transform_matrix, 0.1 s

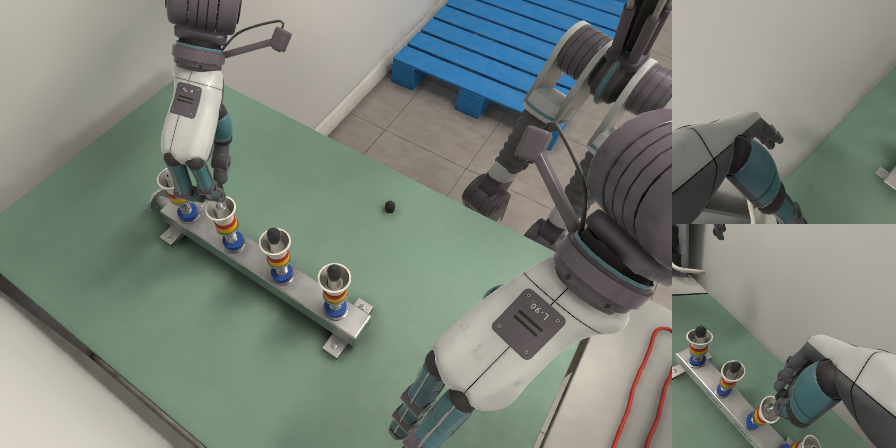R 755 -192 231, 0 0 -100, 87 49 0, 9, tips 21 41 153, 34 71 155, 9 70 154. L 729 242 323, 0 0 -100, -100 0 0, 119, tips 21 13 152, 30 -130 154, 6 -130 154. Base. Camera 900 271 794, -35 -43 -83, -77 64 -2
right matrix: -0.493 0.870 0.004 0.755 0.870 0.493 -0.003 -0.192 -0.005 0.002 -1.000 0.231; gripper: 0.009; thumb: 0.021 0.041 0.153; index: 0.034 0.071 0.155; middle: 0.009 0.070 0.154
left matrix: 0.000 -1.000 0.001 0.729 -1.000 0.000 0.000 0.242 0.000 -0.001 -1.000 0.323; gripper: 0.119; thumb: 0.021 0.013 0.152; index: 0.030 -0.130 0.154; middle: 0.006 -0.130 0.154
base: 0.000 0.000 0.000

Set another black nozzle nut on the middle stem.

right matrix: -0.492 0.871 0.007 0.770 0.871 0.492 -0.006 -0.218 -0.008 0.003 -1.000 0.217; gripper: 0.000; thumb: 0.023 0.054 0.149; index: 0.032 0.064 0.152; middle: 0.009 0.065 0.152
left matrix: -0.001 -1.000 0.000 0.729 -1.000 0.001 0.000 0.242 0.000 0.000 -1.000 0.323
